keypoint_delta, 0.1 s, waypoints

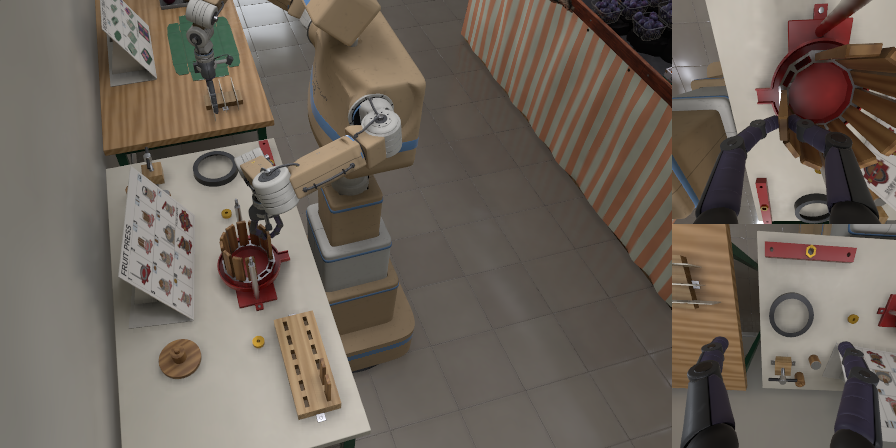R -400 1223 1568, 0 100 0, 29 0 -96, 126, tips 0 -74 146, 0 74 147. L -191 1381 1099, 1 100 -1, -96 1 -29, 4, tips 0 11 146, 0 -10 146. Base. Camera 1537, 1 77 64, 100 -1 0

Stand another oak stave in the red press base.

R500500500500500501500501501i500500500 L501508499502499503493499501t500499499i500502499 B501500500
